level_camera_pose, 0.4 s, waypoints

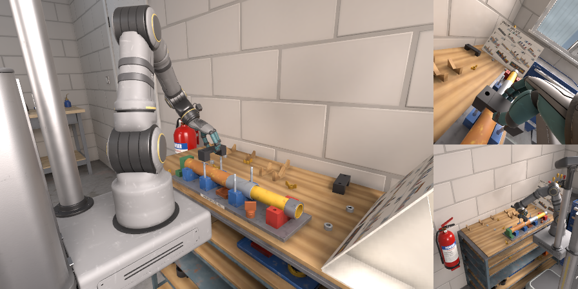R -23 240 775, 22 97 13, 68 -5 -74, 31, tips 13 18 104, 17 61 105, 3 61 105. Base. Camera 411, -1 28 96, 100 4 0
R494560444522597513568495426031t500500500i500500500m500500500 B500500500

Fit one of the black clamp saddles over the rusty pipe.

R494561444521597513566495425016t501521494i500486497m500492498
